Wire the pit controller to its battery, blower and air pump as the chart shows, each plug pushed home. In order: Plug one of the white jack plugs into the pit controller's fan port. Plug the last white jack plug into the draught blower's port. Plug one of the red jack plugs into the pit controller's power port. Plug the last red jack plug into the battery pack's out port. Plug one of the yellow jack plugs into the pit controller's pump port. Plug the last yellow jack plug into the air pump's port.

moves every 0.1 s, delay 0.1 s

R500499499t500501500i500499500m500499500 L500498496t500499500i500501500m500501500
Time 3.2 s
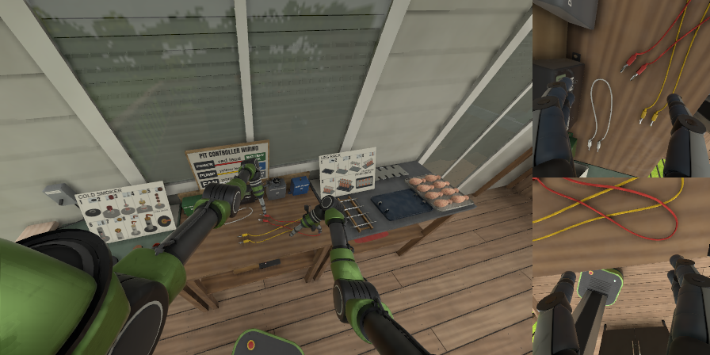C544 R549707363497600507598502518126t500425646i512574647m488574647e559645276 L490699407504599511540509409126t500575645i512426647m488426647e464609338 E515544

R501499499501498499500t500503501i500498501m500498501 L497496497501498499500t500496501i500503501m500503501
R501499499503494498500t500507503i500495502m500495502 L493494499502494498500t500485505i500511504m500511504
R502498499505489496500t500502501i500498501m500498501 L487491498504489496500t500493500i500508500m500508500
R502497498507486495500t500511503i500491502m500491502 L482487496506485494500t500495500i500502500m500502500
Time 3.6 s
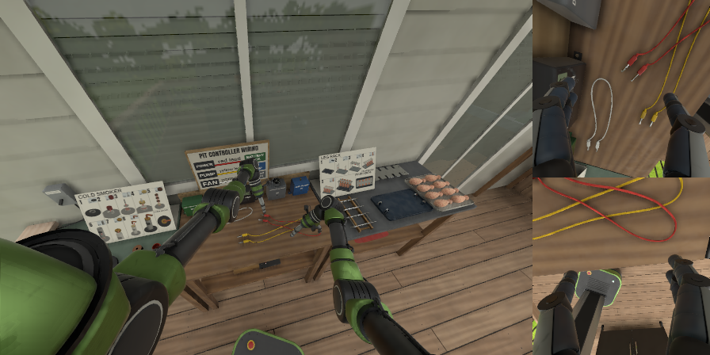C544 R550707363498600510597499523123t500430648i512570648m488570648e558645275 L488697408506599513545509411114t500565648i512434649m488434649e461617333 E515544

R503497498508483493500t500500498i500498499m500498499 L478484492507483492500t500506497i500495498m500495498
R504497498508481492500 L475480487509481492500t500498498i500503498m500503498
R504497499509479492500t500498497i500501498m500501498 L473476483510479491500t500491499i500509499m500509499
R504497500509479492500t500502499i500499499m500499499 L472473478510478491500i500510499m500510499
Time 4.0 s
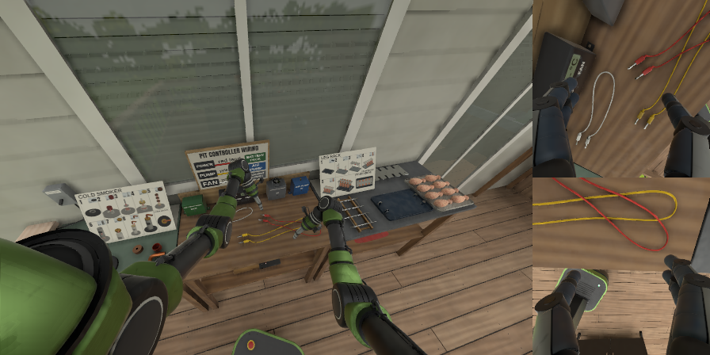C544 R551706364504598519590488542119t500431646i512567647m488567647e558646274 L481692405510597524564512424109t500564646i512437647m488437647e454635319 E515544

R505497499509478492500t500504499i500497499m500497499 L471470474510478491500t500489500i500511500m500511500
R505496499509478492500t500504500i500496500m500496500 L469467470510478491500t500489500i500511500m500511500
R505496499509478491500t500504500i500496500m500496500 L467464467509478491500t500489500i500512500m500512500
R504496499509478491500t500505500i500496500m500496500 L466462464508478491500t500489500i500511500m500511500
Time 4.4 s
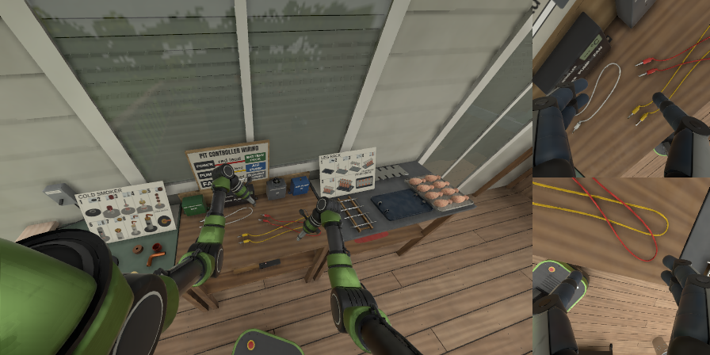C544 R553705364506595530575475561110t500436646i512563647m488563647e556648271 L471681397513592537582512443083t500550646i512450647m488450647e448648302 E515544

R504496499508478491500t500505500i500491500m500491500 L464460463507478490500t500489500i500512500m500512500
R504496499508478491500t500505500i500496500m500496500 L464460461506477490500t500489500i500512500m500512500
R505496499507478491500t500505500i500491500m500491500 L463459461506477490500t500489500i500512500m500512500
R505496499507478491500t500505500i500496500m500496500 L463458460505477490500t500488500i500512500m500512500
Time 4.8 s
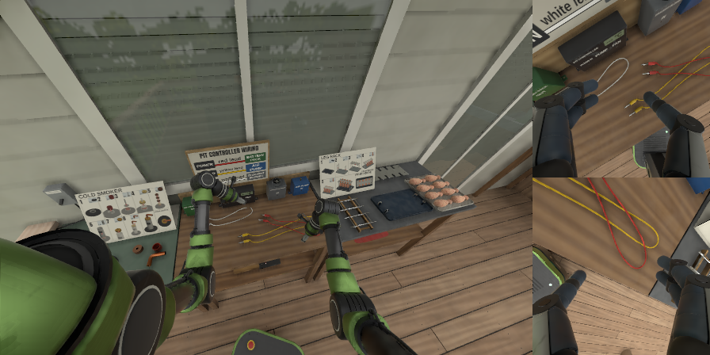C544 R554704365507591541555462575097t500442646i512556647m488556647e556649269 L459668386512587547594505467056t500537646i512464647m488464647e444655287 E515544

R504496499507478490500t500505500i500491500m500491500 L463458460505477489500t500488500i500512500m500512500
R504495499506478490500t500508500i500495500m500495500 L463458459504478489500t500487500i500512500m500512500
R503495499506478489500t500501500i500499500m500499500 L466461461504479490500t500494498i500505499m500505499
R503495498505478489500t500505500i500496500m500496500 L471466466504482491500t500486495i500511497m500511497
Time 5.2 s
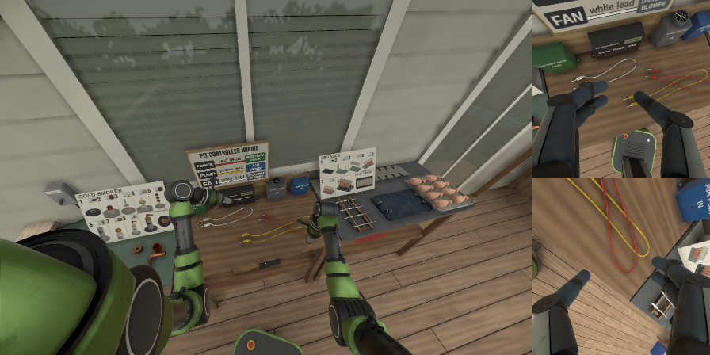C544 R555703365506588548533453582084t500449646i512549647m488549647e555651267 L448656375510584554599495488032t500524646i512475647m488475647e442657278 E515544

R502495498504478489500t500510500i500492500m500492500 L479475475503486494500t500498500i500501500m500501500
R503494498503478489500t500506500i500497500m500497500 L488485485t500490497i500508498m500508498
R502494499503478488500t500501500i500499500m500499500 Lt500504502i500499501m500499501
R502494499502478488500t500505500i500495500m500495500 L498497497500499499500t500497500i500503500m500503500
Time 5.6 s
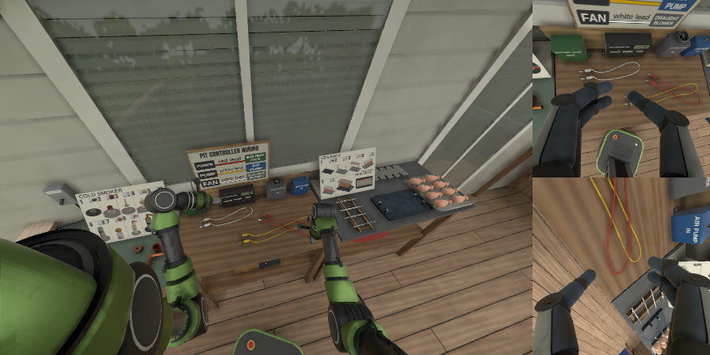C544 R556701365504585553505447585072t500455646i512545647m488545647e554652265 L441648368508581557599489503017t500516643i512481645m488481645e442659272 E515544

R501494498502478488500t500511500i500488500m500488500 Lt500505502i500498501m500498501
R501494498502479487500 Li500499501m500499501
R501494497502479487500t500511500i500488500m500488500
R501493498501479487500t500508499i500494499m500494499
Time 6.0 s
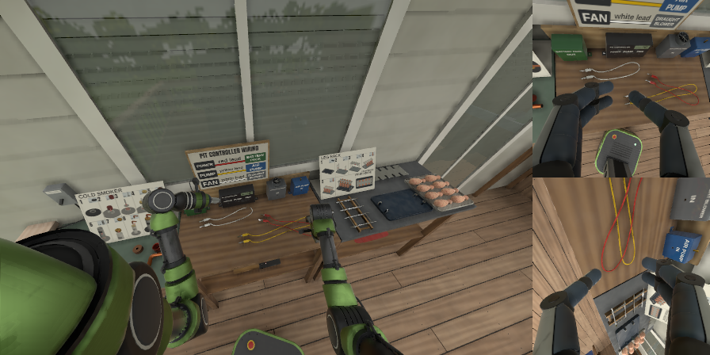C544 R556699365502583556473447580051t500466646i512534647m488534647e553653262 L440648367508582557599488503022t500520645i512480646m488480646e442659271 E515544

R500492498501479487500t500502500i500498500m500498500
R500492498500479486500t500505500i500495500m500495500
R500493498501479486500t500504500
R501493498500479486500t500505500i500495500m500495500
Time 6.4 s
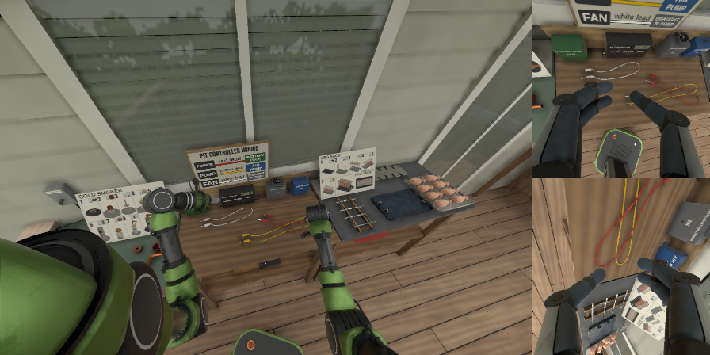C544 R556697365501583556450452572042t500471646i512529647m488529647e552653261 L440648367508582557599488503023t500520645i512480647m488480647e442659271 E515544

R500492497500479487500t500505500i500495500m500495500
R500491498500479486500t500505500i500495500m500495500
R500492497500479486500t500505500i500495500m500495500
R500492498500479486500t500505499i500496499m500496499
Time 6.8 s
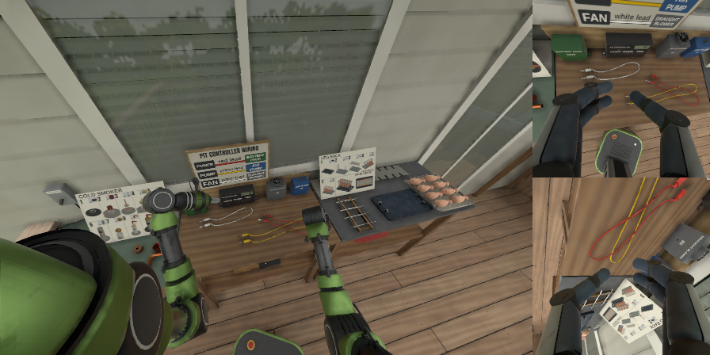C544 R556695364500583556428461557030t500477645i512523647m488523647e551654258 L440648367508582557599488503023t500520645i512480647m488480647e442659271 E515544

R500492498500479486500t500512496i500490497m500490497
R500492498500479486500t500502500i500498500m500498500
R500491498500479486500t500498501
R500492497499479487500t500494502
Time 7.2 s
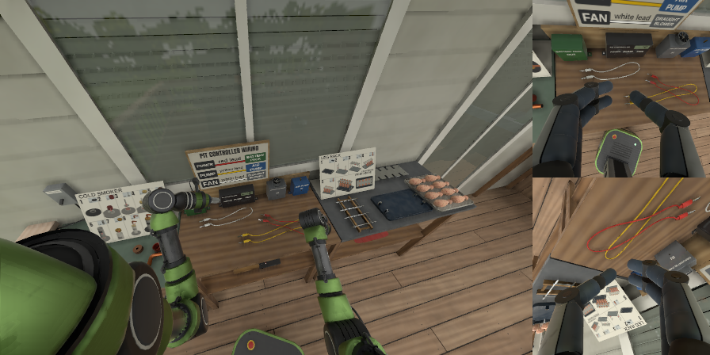C544 R556692364500583555411475538016t500484644i512517646m488517646e550655255 L440648367508582557599488503023t500520645i512480647m488480647e442659271 E515544

R500491497499479487500
R500491498499479486500
R500491498500479486500
R500491498500479486500
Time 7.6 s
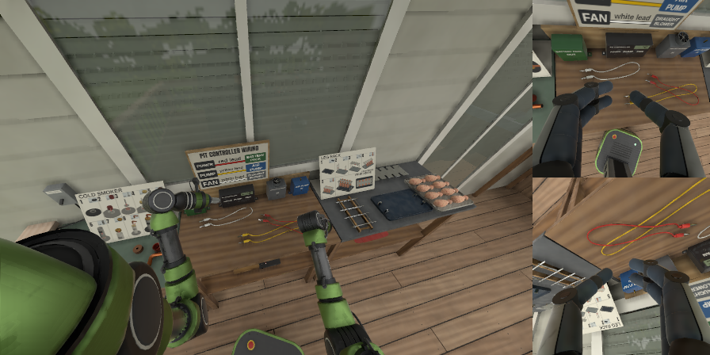C544 R556689364499584554401492512023t500479645i512519646m488519646e550656252 L440648367508582557599488503023t500520645i512480647m488480647e442659271 E515544

R500492497500479486500
R499491498500480486500
R499492497499481487500
R499493498499484489500
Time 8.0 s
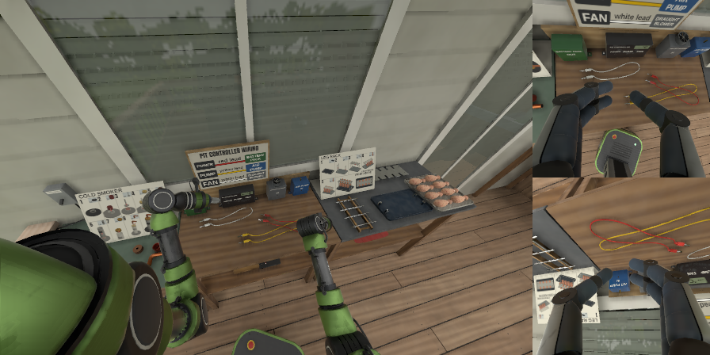C544 R555687363500585553401507489023t500479645i512519646m488519646e550657248 L440648367508582557599488503023t500520645i512480647m488480647e442659272 E515544

R500494498500488492500
R500497498500493495500
hold
hold
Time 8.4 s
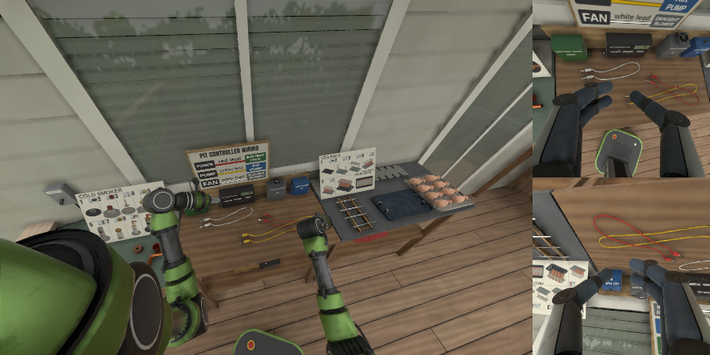C544 R555686363501585552404514478023t500479645i512519646m488519646e550658246 L440648368508582557599488503023t500520645i512480647m488480647e442659272 E515544

hold
R501499499
hold
L501499498
R501498498
hold
L501499498
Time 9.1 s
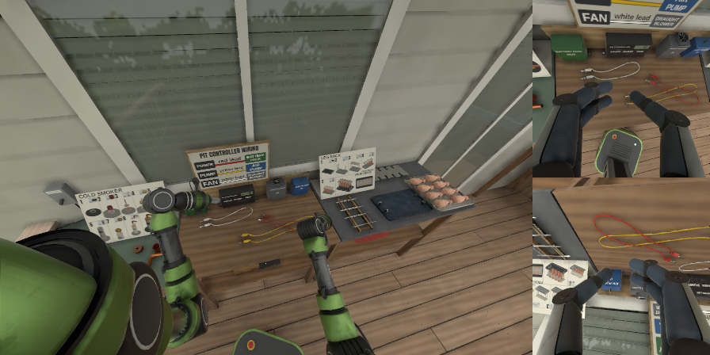C544 R555685363501585552404515478023t500479645i512519646m488519646e550658246 L441648367508582557599488503023t500520645i512480647m488480647e442659271 E515544

hold
hold
B500500502
B502501508
B504503518
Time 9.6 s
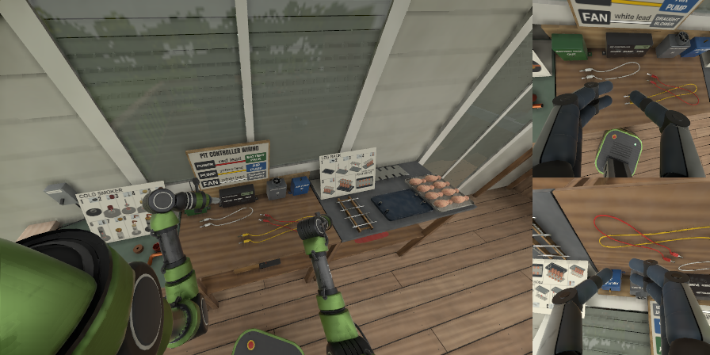C544 R555685363501585552404514478023t500479645i512519646m488519646e550658246 L441648367508581557599488503023t500520645i512480647m488480647e442659272 E515544

L500499499 B507506529
B509508540
B511509549
B513511558
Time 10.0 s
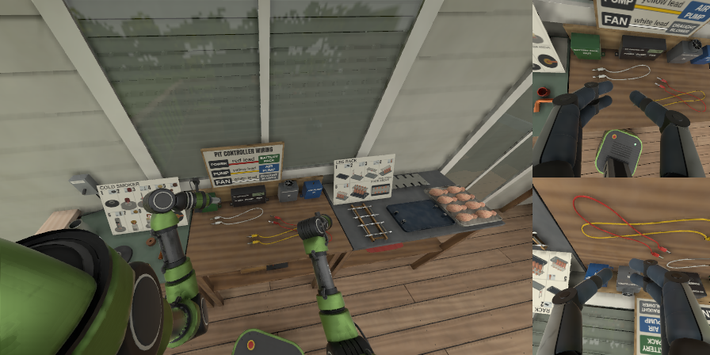C544 R555685363501585552404514478023t500479645i512519646m488519646e550658246 L441648367508582557599488503023t500520645i512480647m488480647e441659272 E515544

B514513565
B515514572
B516514576
B517515579
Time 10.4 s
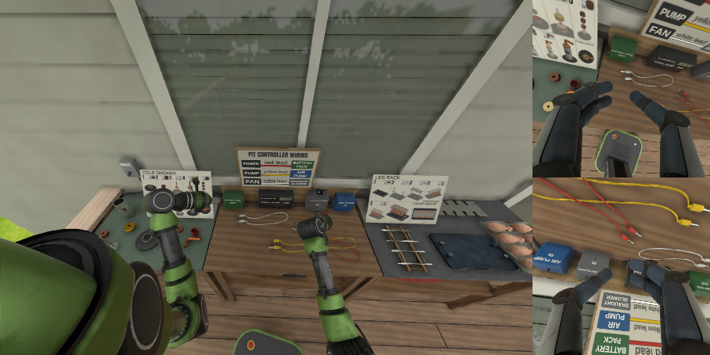C544 R555685363501585552404514478023t500479645i512519646m488519646e550658246 L441648367508582557599488503023t500520645i512480647m488480647e442659271 E515544

B517516581
B517516581
B517515579
B516514576
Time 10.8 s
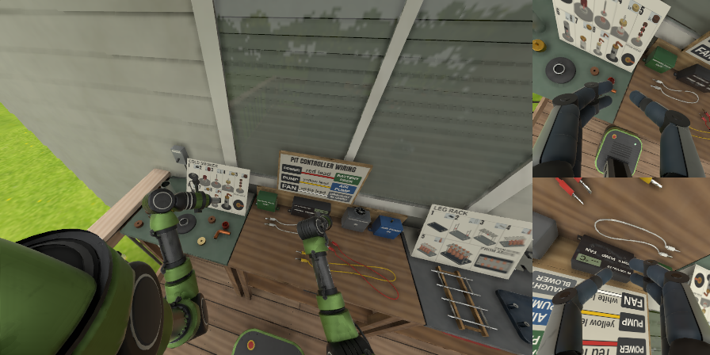C544 R555685363501585552404515478023t500479645i512519646m488519646e550658246 L441648367508582557599488503023t500520645i512480647m488480647e442659271 E515544

B515513572
B514512565
B513511557
B511510549
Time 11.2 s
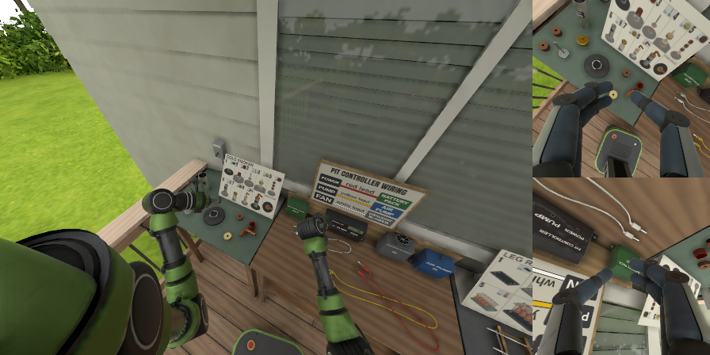C544 R555685363501585552404515478023t500479645i512519646m488519646e551658246 L441648367508582557599488503023t500520645i512480647m488480647e442659271 E515544

B509508540
B506505530
B504503519
hold
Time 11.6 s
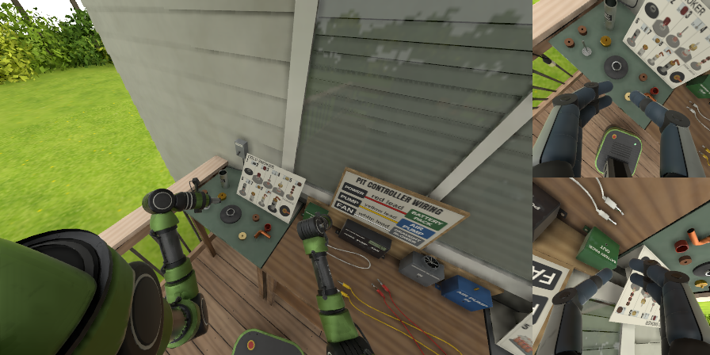C544 R556685362501585552404515478023t500479645i512519646m488519646e551658245 L441648367508582557599488503023t500520645i512480647m488480647e443659271 E515544

hold
hold
hold
hold
